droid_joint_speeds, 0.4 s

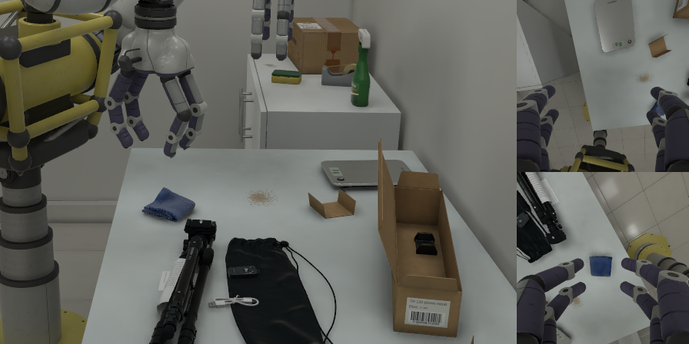R joints 146 38 -117 109 -50 87 64, 567 -249 184, -1 0 -100, -100 7 1, 80, tips 29 -53 235, 29 53 235, -29 53 235, -29 -53 234. L joints 146 24 -115 83 -44 98 -21, 648 188 323, 0 0 -100, 30 -95 0, 202, tips 29 117 235, 29 -117 235, -29 -117 235, -29 117 235. Torso joints 333. Camera 1399 -1693 724, -36 87 -35, 92 39 3

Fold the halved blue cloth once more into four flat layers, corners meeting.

[0.00, 0.00, 0.00, 0.01, 0.00, -0.01, 0.01, 0.62, 0.000, 0.009, 0.000, 0.000, -0.008, 0.000, 0.000, -0.008, 0.000, 0.000, 0.007, 0.000, 0.00, 0.00, 0.00, 0.00, 0.00, 0.00, 0.00, 0.00, 0.000, 0.000, 0.000, 0.000, 0.000, 0.000, 0.000, 0.000, 0.000, 0.000, 0.000, 0.000, 0.001]
